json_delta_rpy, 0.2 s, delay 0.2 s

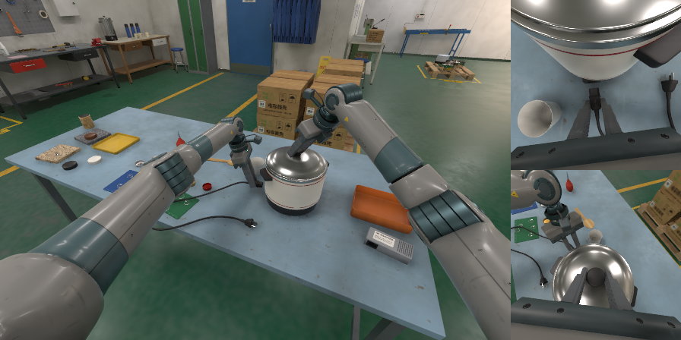R 806 65 226, 34 39 -86, 76 -65 0, 41. L 815 228 37, 2 -30 -95, -99 -10 1, 24. Camera 136 23 640, 77 22 -60, 28 -96 0

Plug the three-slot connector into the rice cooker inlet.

{"right": {"position": {"x": 0.0, "y": -0.1, "z": 0.0}, "grip": 0.24}, "left": {"position": {"x": 0.0, "y": -0.1, "z": 0.0}, "grip": 0.00}}
